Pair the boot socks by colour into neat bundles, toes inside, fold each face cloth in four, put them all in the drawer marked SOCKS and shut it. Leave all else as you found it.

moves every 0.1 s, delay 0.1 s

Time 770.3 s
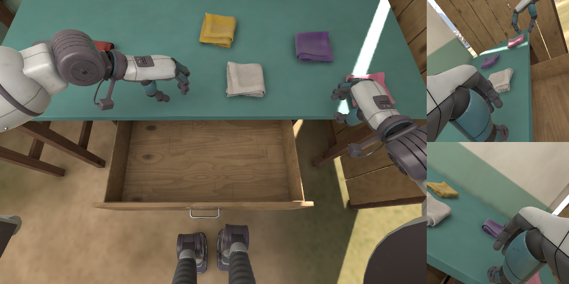C570 R590633327500592539500461592033t521531653i530585654m506585655e646598180 L470632338518598509412520456035t521470653i530414655m506414655e342576262 E500569

B510519500
B508515500
B506511500
B503506499
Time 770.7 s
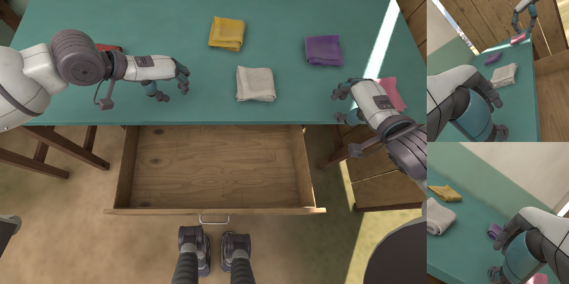C570 R590633327500592539500461592033t521531653i530585654m506585655e646598180 L470632338518598509412520456035t521470653i530414655m506414655e342576262 E500569

hold
hold
hold
hold
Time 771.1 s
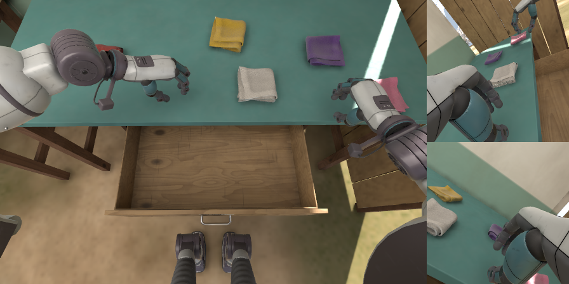C570 R590633327500592539500461592033t521531653i530585654m506585655e645598180 L470632339518598509412520456035t521470653i530414655m506414655e341576263 E500569

hold
E500499
E500488
E500472
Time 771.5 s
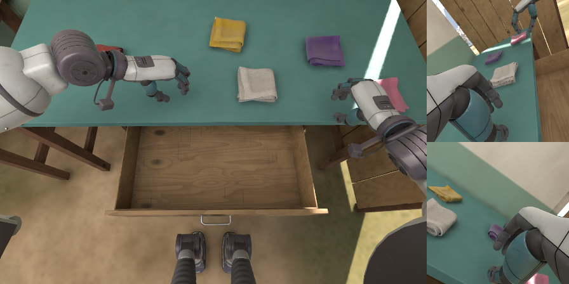C569 R590633326500592539500461592033t521531653i530585654m506585655e646598180 L470632338518598509412520456035t521470653i530414655m506414655e342576262 E500568

E500462
E500469
hold
hold
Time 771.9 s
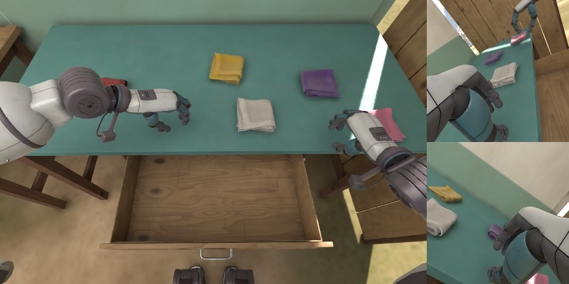C562 R590635324500592539500461592033t521531653i530585654m506585655e645600178 L470634336518598509412520456035t521470653i530414655m506414655e342578260 E500561

hold
hold
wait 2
R504499503499497499500t500498500i500502500m500502500 L507499502500501501500t500501500i500499500m500499500
R508497506498494499500t500496500i500503500m500504500 L515499505500502501500t500503500i500498500m500497500
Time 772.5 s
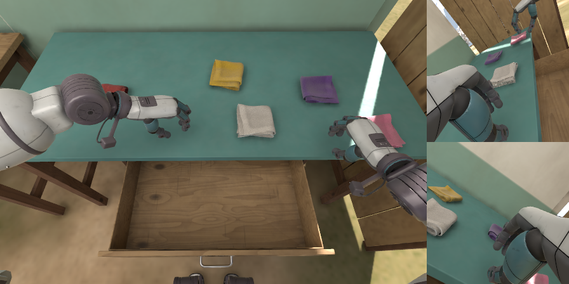C561 R590635324500592539500461592033t521531653i530585654m506585655e645600178 L470634336518598509412520456035t521470653i530414655m506414655e342578260 E500560

R514496510496491499500 L526498510499504502500
R517495513495488498500 L533498513499505503500
R519494515495487498500 L536498513499505503500
R518495515495487498500 L535499513499505503500
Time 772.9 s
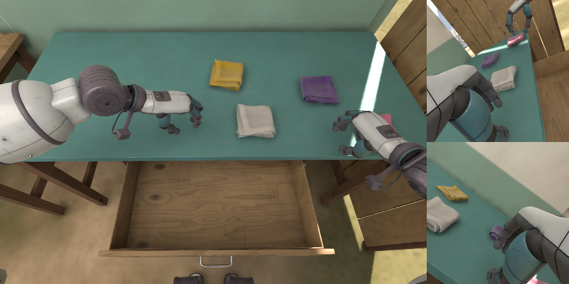C561 R596633328497594534485466593040t521528653i530588654m506588655e661577189 L481634340515599507409517462040t521472653i530412655m506412655e352586274 E500560

R517495513495487498500 L534498512499505503500
R516495513495486498500 L533498511500505503500
R516496513495486498500 L532498511500505503500e529506532
R515497513495487497500 L532499511499505503500
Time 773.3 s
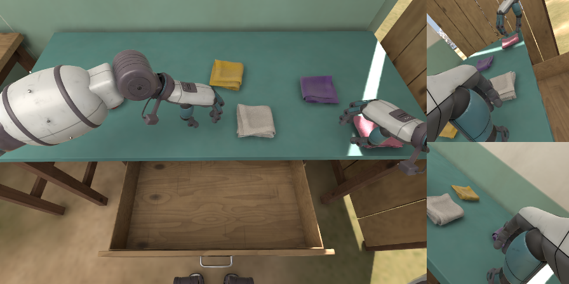C561 R603631334494596526465474590041t521527653i530588654m506588655e670554202 L496633345511599505406512468040t521473653i530412655m506412655e365591288 E500560

R515498512494487497500 L531498511499505503500
R515499512494487498500e503488523 L530499509499505503500
R514498511495487498500e502493520 L529499508499505502500
R514498510495486498500 L529499508499506502500
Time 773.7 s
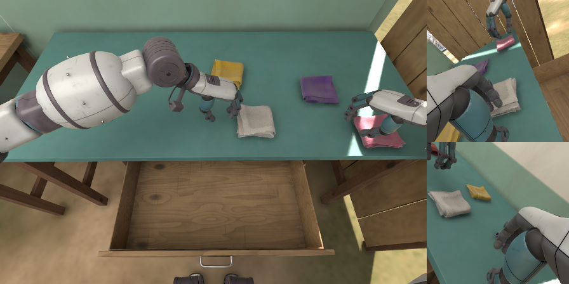C561 R610631339494598517448482583041t521527653i530588654m506588655e672547211 L509633349507600502403507476040t521473653i530412655m506412655e378593300 E500560

R513498509495486498500 L527499509500506503500
R513500509495486498500 L526500508500505503500
R512500509495487497500 L525500507499505503500
R511499508495487497500 L524499507499505503500
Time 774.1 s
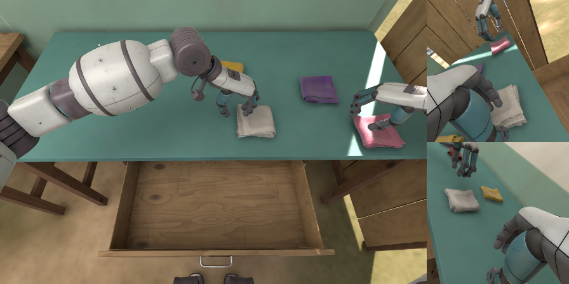C561 R615630342494599510433489573041t521527653i530588654m506588655e672544219 L518633352503600501402503483040t521473653i530412655m506412655e387593307 E500560

R511499507495487496500 L523500507500504503500
R510501507496486496500 L523501506500503503500
R509502507497486495500 L522501505500503504500
R509503506498487495500 L521502505500503504500e525493515
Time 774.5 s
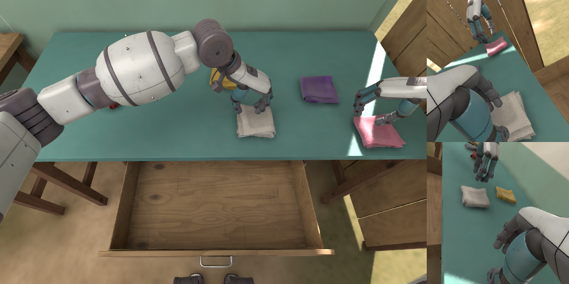C561 R620630345498600502418497557041t521527653i530588654m506588655e672537232 L530633356498600500401498489040t521473653i530412655m506412655e402592316 E500560

R509504505498487495500 L521502505500503504500
R509505505498487494500 L520503505500502504500
R508507505498487494500 L520505504500502504500
R508507505498487494500 L519505504500502505500
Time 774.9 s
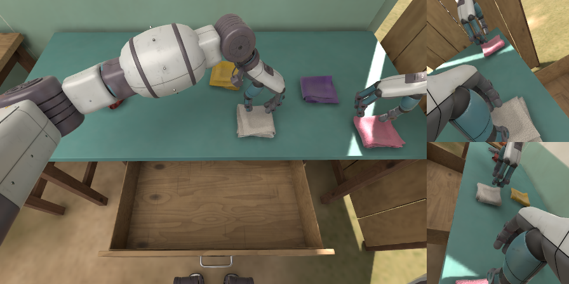C561 R624632347506600500408506539041t521527653i530588654m506588655e670533242 L538634358491600499401491493040t521473653i530412655m506412655e413590321 E500560

R507508505498487494500 L518506504500502505500
R507509504498486495500 L517507504500502504500
R506510503497486495500 L516507503500503504500
R506509503498487494500 L515507503500503504500
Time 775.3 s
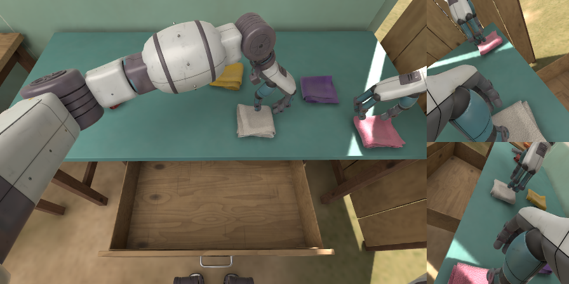C561 R628636349514599499403513520041t521527653i530588654m506588655e668530252 L545637359484599499401484497040t521473653i530412655m506412655e424589325 E500560

R505508503498489495500 L513506502500502504500
R504508502498490496500 L511506501500502503500
R503506501499493497500 L508504501501501502500
R501504500500495497500 L505503500
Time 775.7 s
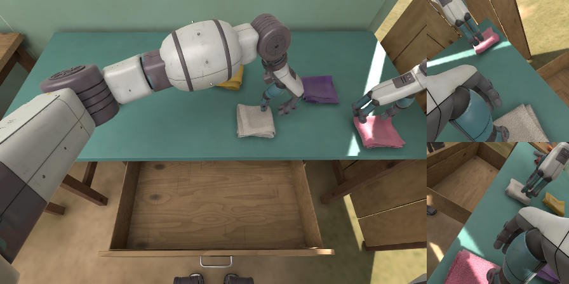C561 R630639350520598499402520505041t521527653i530588654m506588655e666529257 L550639360479598499402479500040t521473653i530412655m506412655e430588326 E500560

L501501500500500501500
hold
R500500500
hold
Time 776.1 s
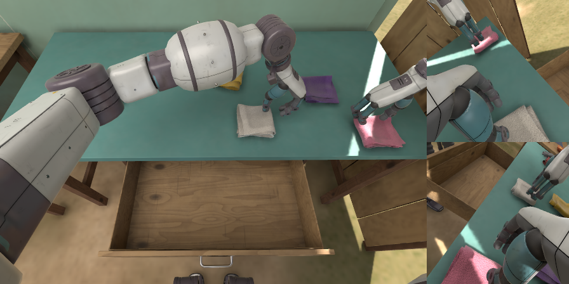C561 R631640350522598500402522500041t521527653i530588654m506588655e665529259 L551640360478598500402478500040t521473653i530412655m506412655e432587327 E500560

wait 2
Re501506498
Re502511496
R500501500e502511496
Re502512496
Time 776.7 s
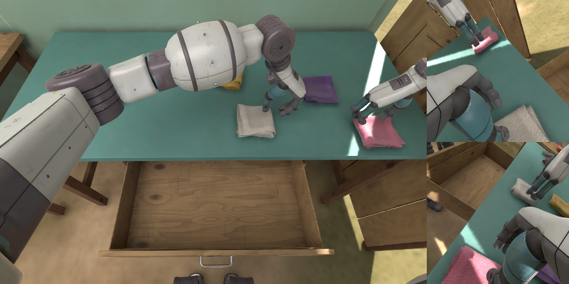C561 R631640350522598500402522500041t521527653i530588654m506588655e666532258 L551640360478598500402478500040t521473653i530412655m506412655e432588327 E500560

Re502512495
Re502510494
Re501510497
Re501511497
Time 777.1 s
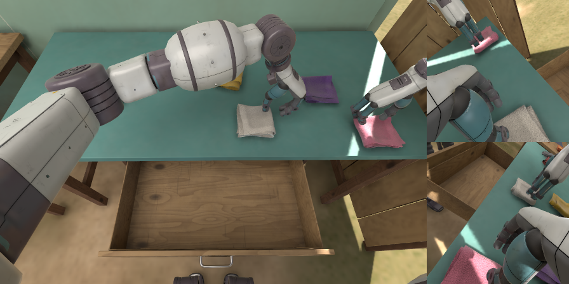C561 R631640350522597500403522501041t521527653i530588654m506588655e667537256 L551640360478598500402478500040t521473653i530412655m506412655e432588327 E500560

hold
hold
Re500505499
hold
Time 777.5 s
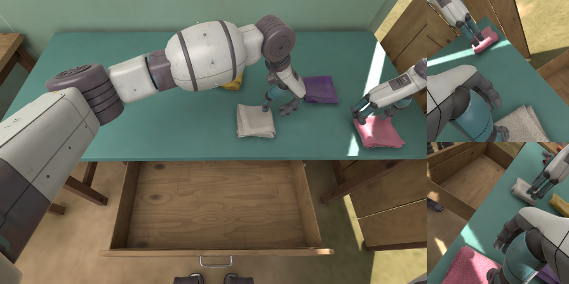C561 R631640350522597500403522501041t521527653i530588654m506588655e667538255 L551640360478598500402478500040t521473653i530412655m506412655e432588327 E500560

hold
hold
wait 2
R501499499
R503498499
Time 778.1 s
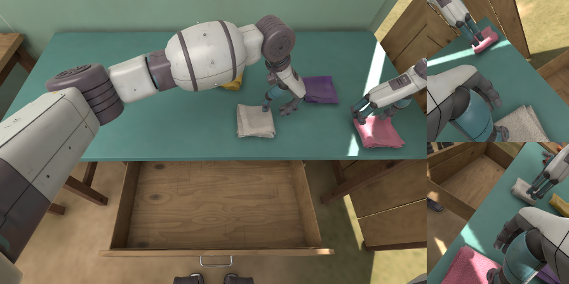C561 R631640350522597500403522501041t521527653i530588654m506588655e667540255 L551640360478598500402478500040t521473653i530412655m506412655e432588327 E500560

R506497499
R507496499500501499500
R508496498
R509495497500501498500e501494497
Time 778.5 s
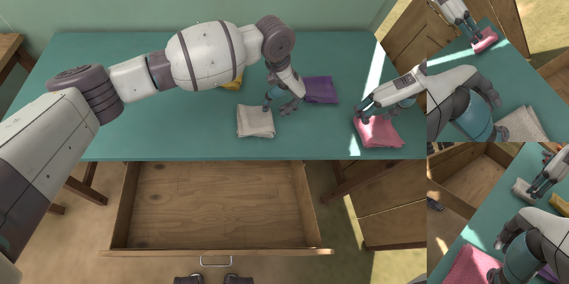C561 R633639350523597500403523501041t521527653i530588654m506588655e667539254 L551640360478598500402478500040t521473653i530412655m506412655e432588327 E500560

R511495497500501498500e502493494
R512493497500501498500e502495493
R513494495500501498500e502497493 L500501500
R514491496501502498500e503495490
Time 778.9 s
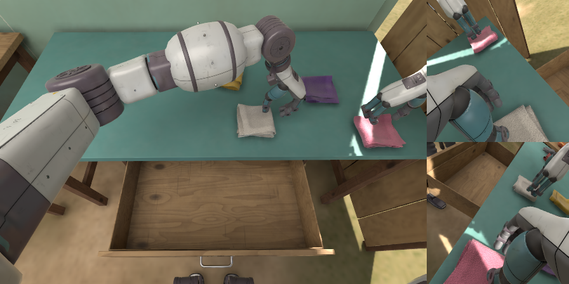C561 R639636348526597500403526503041t521527653i530588654m506588655e668537250 L551640361478598500402478500040t521473653i530412655m506412655e432587327 E500560

R515493494500502498500e502496491 Le499499501
R516493494500502498500e503498489
R516490495500502498500e502495491
R516494492499502498500e502498491
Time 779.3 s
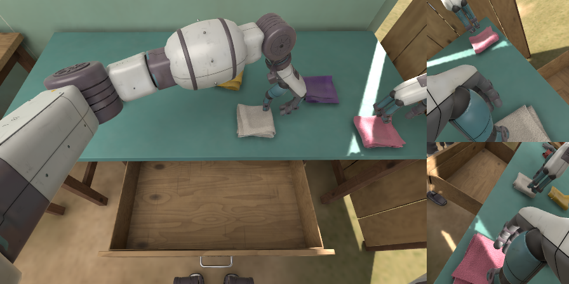C561 R645633345528596499404528506041t521527653i530588654m506588655e669535246 L551640360478598500402478500040t521473653i530412655m506412655e432587327 E500560

R517492492500502498500e503497488
R518493491500502498500e503498487
R517492491500502498500e503500486
R517492490500503498500e503501486
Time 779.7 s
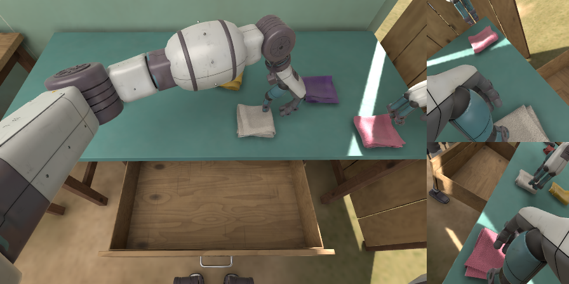C561 R653629341531595499405531509041t521527653i530588654m506588655e670534240 L551640360478598500402478500040t521473653i530412655m506412655e432587327 E500560

R517494490500503498500e503501486
R516495490500502498500e503501487
R515496489499502499500e502503486
R514497489499503499500e502505486
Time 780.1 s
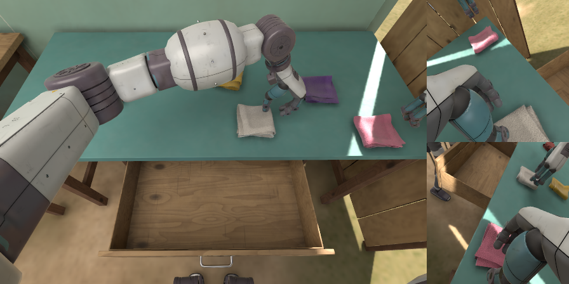C561 R660627337533595497406533512041t521527653i530588654m506588655e671535234 L551640360478598500402478500040t521473653i530412655m506412655e432587327 E500560

R513498489500503499500e503507486
R512499489500502500500
R510500489499502500500
R509501490499503500500
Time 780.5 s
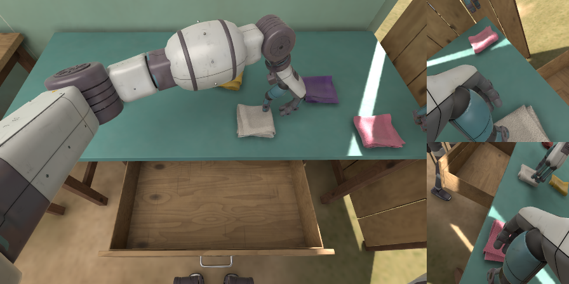C561 R664627333533594496407533515041t521527653i530588654m506588655e672538229 L551640360478598500402478500040t521473653i530412655m506412655e432587327 E500560

R507502490e501511488
R506503490500502500500e500512487
R504504492500502501500e500516489 Le500501500
R502503494e499515492
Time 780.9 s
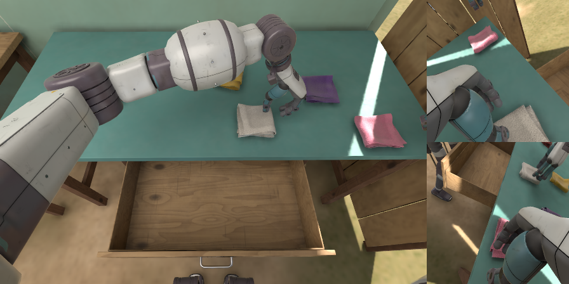C561 R667627328532595495407533518041t521527653i530588654m506588655e672542223 L551639360478598500402478500040t521473653i530412655m506412655e432587327 E500560

R500507494499501501500e498520493
R498511494499501502500e498524492
R496512496e498524495
R494512497499500502500e498522498
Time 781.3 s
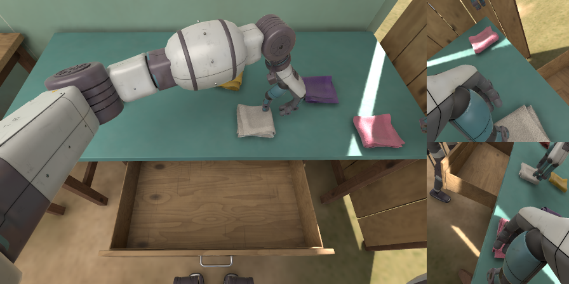C561 R666631326530595494407531519041t521527653i530588654m506588655e672550221 L551640360478598500402478500040t521473653i530412655m506412655e432587327 E500560

R493508500500500502500e497520498
R492507502500500502500e497518500
R490507503500499502500e497516503
R489509503499499502500e497518504
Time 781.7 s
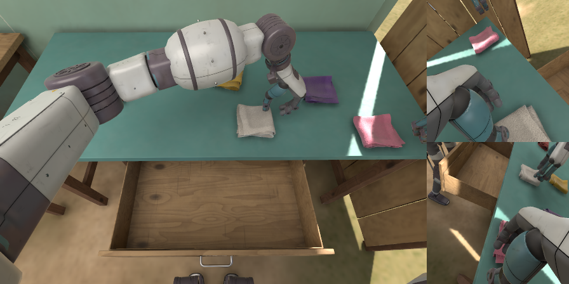C561 R662634327527596493406528518041t521527653i530588654m506588655e670558221 L551640360478598500402478500040t521473653i530412655m506412655e432587327 E500560

R488506506500499502500e496519505
R487507506500498502500e496517506
R486505508e496515507
R486506508500498502500e496516508
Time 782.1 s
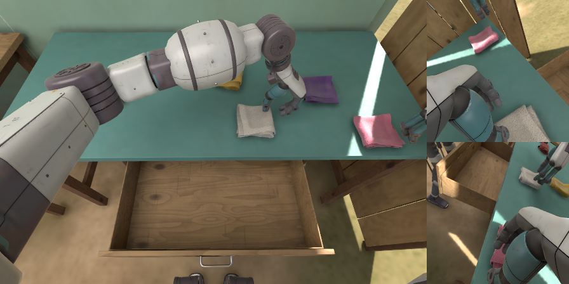C561 R657637330525597494405526516041t521527653i530588654m506588655e669566224 L551640360478598500402478500040t521473653i530412655m506412655e432587327 E500560

R485505509500497502500e496515509
R485504510e495515510
R484503511501498501500e495513510
R484502511501497501500e495512511
